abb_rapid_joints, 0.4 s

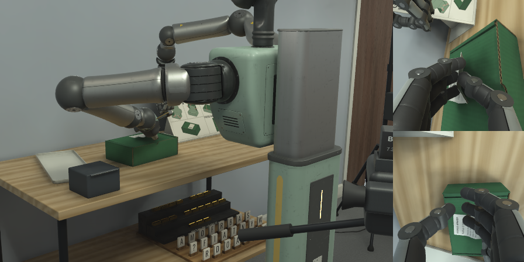R joints 119 11 -127 69 -68 33 -38, 667 -127 932, 9 1 -100, -99 -9 -9, 8, tips 0 -14 144, 23 12 146, 0 12 147, -23 12 147. L joints 85 47 -113 121 7 -30 107, 585 -6 877, 66 -67 -36, -53 -7 -85, 0, tips 0 7 144, 23 0 144, 0 -6 147, -23 -3 144. Torso joints 611. Base. Camera -892 1175 1302, 70 -68 -22, -69 -72 1
T_ROB_R: MoveAbsJ [119.1,11.3,-126.7,69.1,-67.5,33.0,-38.1], vmax, fine, tool0;
T_ROB_R: g_MoveTo 7.7;
T_ROB_R: Set_thumb [0.0,-13.5,144.5];
T_ROB_R: Set_index [23.0,11.8,146.3];
T_ROB_R: Set_middle [0.0,11.9,146.7];
T_ROB_R: Set_ring [-23.0,12.0,146.6];
T_ROB_L: MoveAbsJ [84.7,46.7,-113.0,120.6,6.8,-29.7,107.1], vmax, fine, tool0;
T_ROB_L: g_MoveTo 0.0;
T_ROB_L: Set_thumb [0.0,7.3,144.2];
T_ROB_L: Set_index [23.0,0.1,144.4];
T_ROB_L: Set_middle [0.0,-6.4,147.3];
T_ROB_L: Set_ring [-23.0,-3.2,144.4];
Set_torso [611.3];
Set_base [0.0,0.0,0.0];

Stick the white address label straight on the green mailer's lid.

T_ROB_R: MoveAbsJ [119.0,11.3,-126.7,69.1,-67.5,33.0,-38.1], vmax, fine, tool0;
T_ROB_R: g_MoveTo 8.4;
T_ROB_R: Set_thumb [0.0,-13.9,144.6];
T_ROB_R: Set_index [23.0,12.4,146.6];
T_ROB_R: Set_middle [0.0,12.2,146.8];
T_ROB_R: Set_ring [-23.0,11.9,146.6];
T_ROB_L: MoveAbsJ [84.3,44.9,-113.1,121.4,8.0,-35.4,108.0], vmax, fine, tool0;
T_ROB_L: Set_thumb [0.0,3.2,142.6];
T_ROB_L: Set_index [23.0,1.0,144.4];
T_ROB_L: Set_middle [0.0,2.6,143.3];
T_ROB_L: Set_ring [-23.0,-1.3,143.5];
